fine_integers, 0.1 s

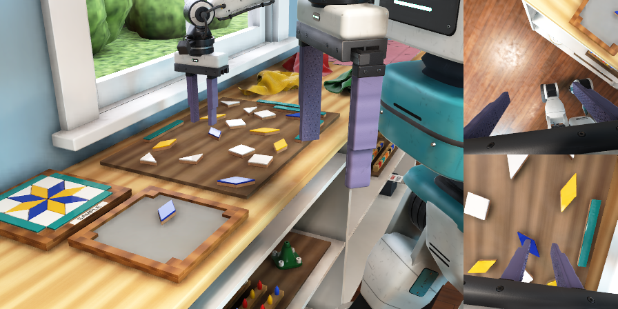R 369 -540 57, 0 0 -100, 72 -69 0, 41. L 340 180 252, 0 0 -100, 0 -100 0, 128. Base. Camera 571 701 485, -20 -90 -39, -97 22 -2
36910,-53957,5702,-28878,-12308,-22,4113,34004,17974,25160,31409,-1,-5,12800,0,0,0

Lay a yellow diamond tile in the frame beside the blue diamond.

35191,-58886,5702,-29436,-10908,-24,4114,34010,17972,25159,31416,-2,-3,12800,-1,1,1
